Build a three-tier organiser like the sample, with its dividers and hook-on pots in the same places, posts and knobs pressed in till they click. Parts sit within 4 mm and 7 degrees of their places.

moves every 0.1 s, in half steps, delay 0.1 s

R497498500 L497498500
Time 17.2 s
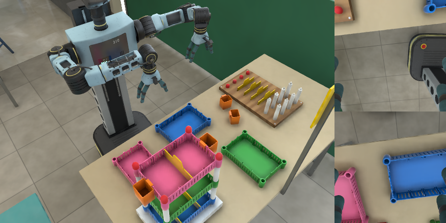C547 R469729491500600500585500553111t519434631i519566631m481566631r481434631e397684465 L529722554500600500415500447111t519566631i519434631m481434631r481566631e517700621

R484500494500504500500
R462500486500510500500
R428504473500520500500
R394504461500530500500
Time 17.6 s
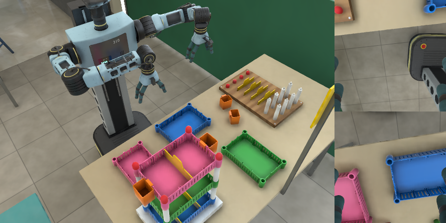C547 R465729490500600500587500550111t519434631i519566631m481566631r481434631e395684464 L529722554500600500415500447111t519566631i519434631m481434631r481566631e517700621

R371506451500538500500e378506449
R358506448500542500500e366506457
R354506450502544501500e354508468
R353506451502544501500e350510483
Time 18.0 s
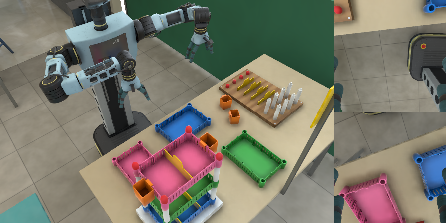C547 R447730482501600500594499533111t519434631i519566631m481566631r481434631e376685456 L529722554500600500415500447111t519566631i519434631m481434631r481566631e517700621

R351508456500544503500
R350508457500544503500
R349508459500544503500
R348508460500544503500
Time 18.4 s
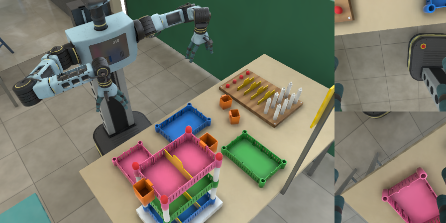C547 R419732473501600500600499504111t519434631i519566631m481566631r481434631e348687454 L529722554500600500415500447111t519566631i519434631m481434631r481566631e517700621

R348508463500544503500
R348506466500544503500
R348506469500544503500
R349506472500544503500
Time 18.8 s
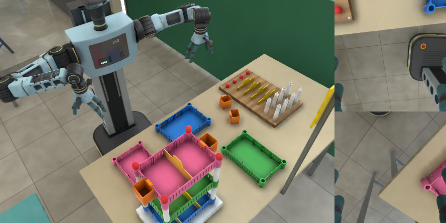C547 R393733467501600500598499478111t519434631i519566631m481566631r481434631e320692465 L528722554500600500415500447111t519566631i519434631m481434631r481566631e517700621

R347508473500544503500
R348508476500544503500e407526641
R346508480500544503500e426528644 Le501504496
R348506482500544503500e445528639
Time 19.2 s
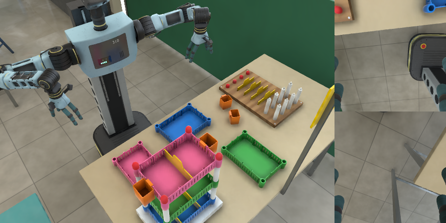C547 R367735462501600500589499454111t519434631i519566631m481566631r481434631e299696488 L528722554500600500415500447111t519566631i519434631m481434631r481566631e517700621

R358506485502540501500e464518624
R374506488502536501500e475496610
R399506493500528503500e484478584
R424502494500522503500e495474559
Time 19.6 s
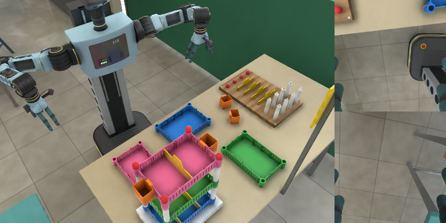C547 R344736459501600500575499434111t519434631i519566631m481566631r481434631e291699510 L528722554500600500415500447111t519566631i519434631m481434631r481566631e517700621

R453502497e496484536
R476500498499506502500
R490500499499502502500
hold
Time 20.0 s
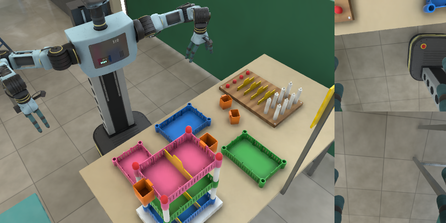C547 R336736459501600500570500429111t519434631i519566631m481566631r481434631e291696518 L528722554500600500415500447111t519566631i519434631m481434631r481566631e517700621

hold
hold
B502503500
B509510500
B518519500
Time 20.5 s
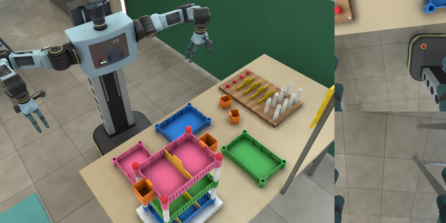C547 R336736459500600500570500429111t519434631i519566631m481566631r481434631e291696519 L528721554500600500415500447111t519566631i519434631m481434631r481566631e517700621

B527528500
B534536500
B540543500
B543546500
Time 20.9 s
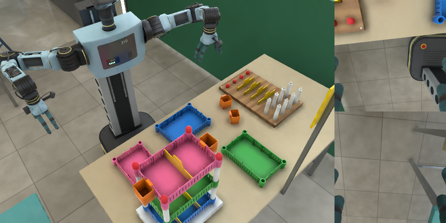C547 R350736456500600500570500429111t519434631i519566631m481566631r481434631e306696516 L543721551500600500415500447111t519566631i519434631m481434631r481566631e532700618

B544547499
B543546499
B541544500
B536539500
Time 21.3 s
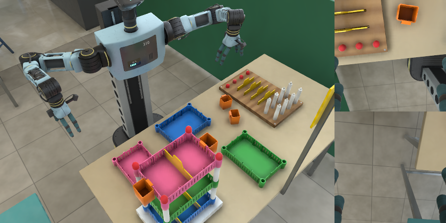C547 R377736451500600500570500429111t519434631i519566631m481566631r481434631e332696511 L570722545500600500415500447111t519566631i519434631m481434631r481566631e559700613

B530533500
B522524500
B514514500
hold
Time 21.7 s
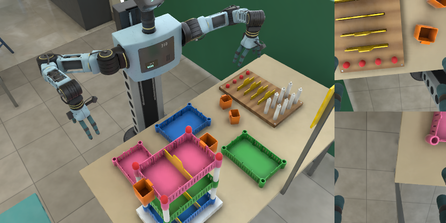C547 R397736447500600500570500429111t519434631i519566631m481566631r481434631e351696507 L590722542499600500415500447111t519566631i519434631m481434631r481566631e578700610

hold
hold
hold
hold
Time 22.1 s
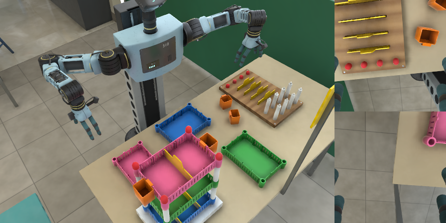C547 R397736447500600500570500429111t519434631i519566631m481566631r481434631e353696507 L590721541500600500415500447111t519566631i519434631m481434631r481566631e579700609

hold
hold
hold
L502510510500516500500t500498500i500502500m500502500r500498500
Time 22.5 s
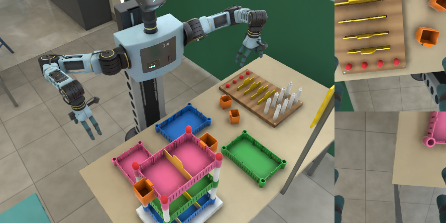C547 R398736447500600500570500429111t519434631i519566631m481566631r481434631e353696507 L591722541500600500415500447111t519566631i519434631m481434631r481566631e579700609

L507524519500534500500t500488500i500512500m500512500r500488500
L515542531500560500500t500488500i500512500m500512500r500488500
L519556542500580500500t500489500i500511500m500511500r500489500
L523564551500596500500t500489500i500511500m500511500r500489500
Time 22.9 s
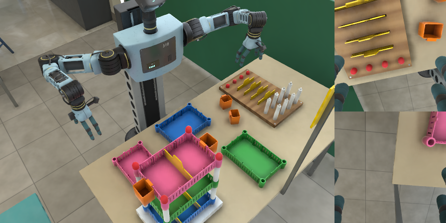C547 R397736447500600500570500429111t519434631i519566631m481566631r481434631e353696507 L592725544500600500407500462097t519556631i519443632m481443632r481557632e577703611

L523570553500602500500t500489500i500511500m500511500r500489500e454544545
L525570555500606500500t500489500i500511500m500511500r500489500e452540541
L525572555498606499500t500489500i500511500m500511500r500489500e450530541
L524578552500604497500t500489500i500511500m500511500r500489500e449532536
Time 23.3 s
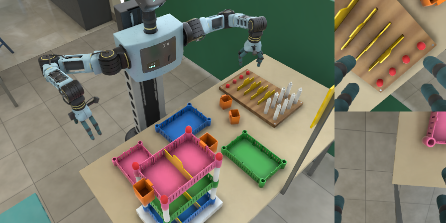C547 R397736447500600500570500429111t519434631i519566631m481566631r481434631e353696507 L596737552499600500402499520071t519543631i519455631m481455631r481545632e570711618

L522588548501596498500t500489500i500511500m500511500r500489500e453528531
L516592537501574498500t500488500i500512500m500512500r500489500e458532522
L511590525500548500500t500487500i500512500m500512500r500488500e467530514
L505574512t500488499i500513499m500513499r500487499
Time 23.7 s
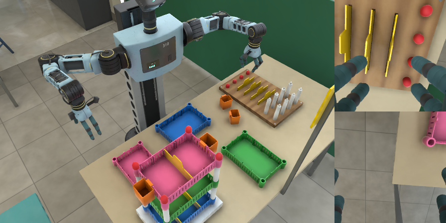C547 R397736447500600500570500429111t519434631i519566631m481566631r481434631e353696507 L600752561500600500429500570045t519529632i519468632m481468632r481532632e562716624

L502554504500510500500t500494499i500511499m500511499r500488499
L500530500t500496500i500506500m500506500r500494500
L500514500t500499500i500501500m500501500r500499500
Lt500492498i500510497m500510497r500490497
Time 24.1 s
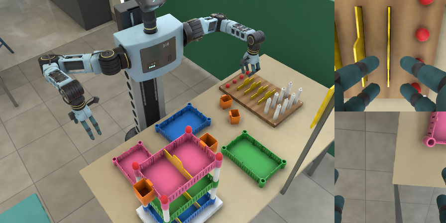C547 R397736447500600500570500429111t519434631i519566631m481566631r481434631e353696507 L601762562499600500437500577022t519518631i519480631m481480631r481520631e559719625

Lt500499500i500501500m500501500r500499500
Lt500495498i500510497m500510497r500490497
L498502499t500503501i500498501m500498501r500502501
L494516495t500503501e495514496
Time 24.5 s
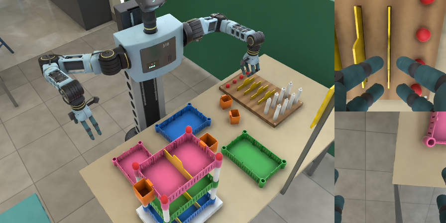C547 R397736447500600500570500429111t519434631i519566631m481566631r481434631e353696507 L601763562500600500437500577012t519514630i519485630m481485630r481514630e559719625

L492534491e494522495
L493548489e494520495
L497554495e494514498
L498552499e493510499
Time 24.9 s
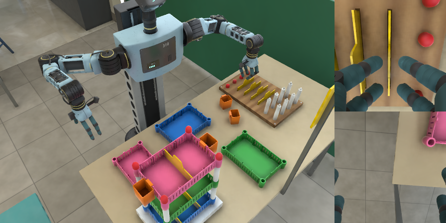C547 R397736447500600500570500429111t519434631i519566631m481566631r481434631e353696507 L600768561500600500437500577017t519517631i519484631m481484631r481516631e558722624

L499546502e490516499
L500530500e491516498
L500516500e494512498
L500504500e497504500
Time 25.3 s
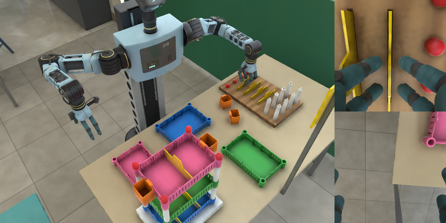C547 R397736447500600500570500429111t519434631i519566631m481566631r481434631e353696507 L600776561499600500437500577017t519517631i519483631m481483631r481516631e557724624

hold
hold
Lt500495500i500504500m500504500r500496500
hold
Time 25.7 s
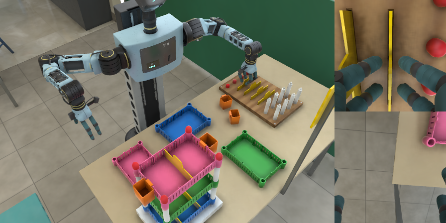C547 R397736447500600500570500429111t519434631i519566631m481566631r481434631e353696507 L600777561500600500437500577017t519517631i519483631m481483631r481516631e557724624

Lt500495500i500505500m500505500r500495500
Lt500495500i500504500m500504500r500495500
Lt500495500i500504500m500504500r500495500
Lt500495500i500505500m500505500r500495500
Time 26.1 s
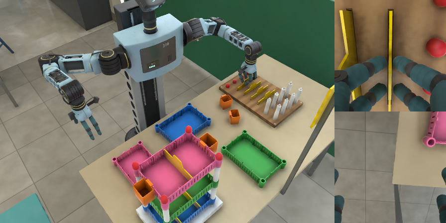C547 R397736447500600500570500429111t519434631i519566631m481566631r481434631e353696507 L600777561500600500437500577005t519510631i519489631m481489631r481511631e557724624

Lt500495500r500495500
Lt500499500i500500501m500502500r500495500
Lt500496497i500506497m500506497r500495497
Lt500492496i500513494m500512494r500490495
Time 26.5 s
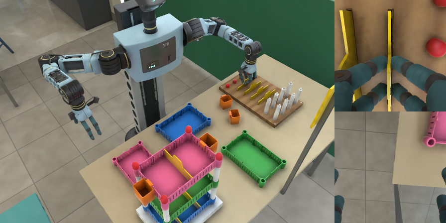C547 R397736447500600500570500429111t519434631i519566631m481566631r481434631e353696507 L600777561500600500437500577001t519507632i519490632m481491632r481507632e557724624

Lt500490495i500517491m500517492r500486492
Lm500515492
hold
Li500515493
Lm500514493
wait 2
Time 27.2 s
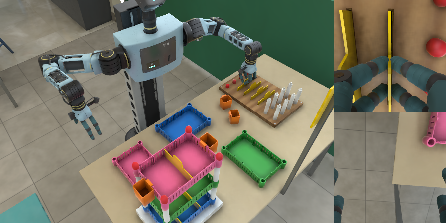C547 R397736447500600500570500429111t519434631i519566631m481566631r481434631e353696507 L600777561500600500437500577000t519506631i519492631m481492630r481506630e557724624

Le492522494
Le483544486
Le475562477
L500496500e478558473
L498476499e491532482
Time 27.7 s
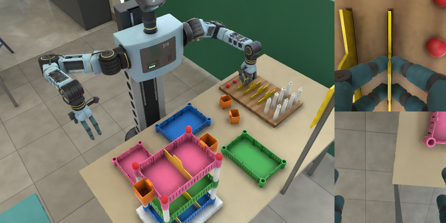C547 R397736447500600500570500429111t519434631i519566631m481566631r481434631e353696507 L600777561500600500437500577000t519506631i519492631m481492630r481506630e555730622

L497448497500502500500e508504491
L483416483500508500500
L466400463500518500500
L437416431500530500500
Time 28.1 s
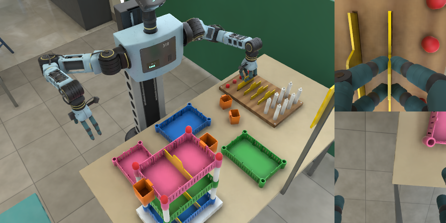C547 R397736447500600500570500429111t519434631i519566631m481566631r481434631e353696507 L599771560500600500437500578000t519506631i519492631m481492630r481506630e555733619

L414446407500542500500
L400472389500550500500
L397484390500550500500e586438454
L414490412500540503500
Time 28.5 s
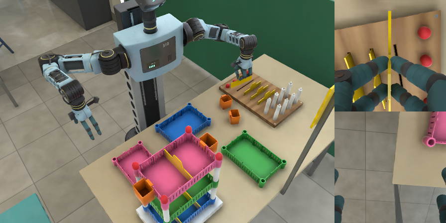C547 R397736447500600500570500429111t519434631i519566631m481566631r481434631e353696507 L586758546501600500456500590000t519506631i519492631m481492630r481506630e565729614

L437494439500530503500
L452496457497522503500
L457496461497520503500
L458496460497518503500e541426464
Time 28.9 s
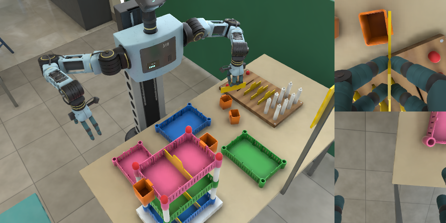C547 R397736447500600500570500429111t519434631i519566631m481566631r481434631e353696507 L575757534501600501475499597000t519506631i519492631m481492630r481506630e577717607

L460496461497518503500e533452457
L451496453497522503500e519538437
L435496440497528503500e508602404
L419492429499536502500e505606376
